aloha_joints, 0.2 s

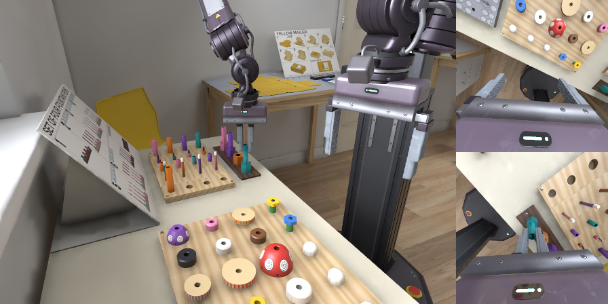R joints 61 50 -116 103 -44 -28 97, 308 -221 801, 0 0 -100, 62 -78 0, 14. L joints -4 -6 -4 106 -26 -104 29, 420 143 927, 0 0 -100, 0 -100 0, 110. Torso joints 875. Camera 856 304 1133, -61 -67 -42, -73 69 -3
[-0.064, -0.102, -0.071, 1.849, -0.456, -1.816, 0.509, 1.00, 1.058, 0.871, -2.022, 1.796, -0.774, -0.489, 1.699, 0.12, 0.875]

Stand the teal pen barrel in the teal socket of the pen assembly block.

[-0.064, -0.102, -0.072, 1.849, -0.456, -1.815, 0.510, 1.00, 1.049, 0.868, -2.024, 1.785, -0.759, -0.490, 1.688, 0.00, 0.875]
